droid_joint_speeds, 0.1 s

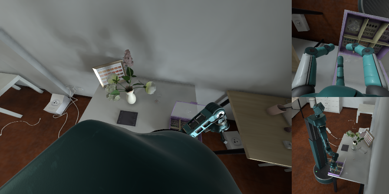R joints 15 19 106 -38 -98 -126, 475 -182 145, 9 -5 -99, -12 99 -6, 37, tips 0 -27 153, 23 13 153, -23 13 153. Torso joints 679. Base. Head 38 58. Camera 85 42 809, 42 33 -85, 62 -79 0

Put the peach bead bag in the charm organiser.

[-0.11, 0.40, -0.08, 0.12, 0.26, -0.45, 0.75, 0.000, 0.000, 0.000, 0.000, 0.000, 0.000, 0.000, 0.000, 0.000, 0.000, 0.000, 0.000, 0.00, 0.00, 0.00]
